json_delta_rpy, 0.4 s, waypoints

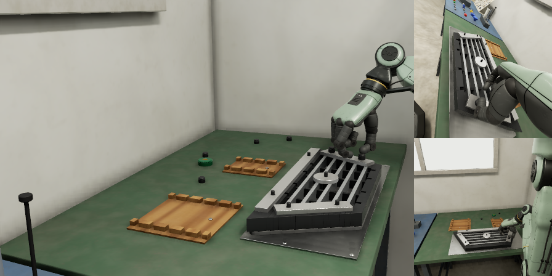R 401 -24 60, 0 -1 -100, 71 70 0, 13, tips 22 34 127, 23 79 131, 8 53 87, -13 49 78. Base. Camera 387 1175 417, 31 -92 -25, -95 -31 -4

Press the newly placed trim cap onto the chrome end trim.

{"arm": {"position": {"x": 0.0, "y": -0.1, "z": -17.1}, "rotation": {"roll": 0.1, "pitch": 0.0, "yaw": 0.0}, "thumb": {"thumb_x": 0.2, "thumb_y": -0.4, "thumb_z": 1.4}, "index": {"index_x": -0.1, "index_y": -0.1, "index_z": 0.0}, "middle": {"middle_x": 0.0, "middle_y": -0.7, "middle_z": 1.8}, "ring": {"ring_x": 0.0, "ring_y": -0.2, "ring_z": 1.4}}}
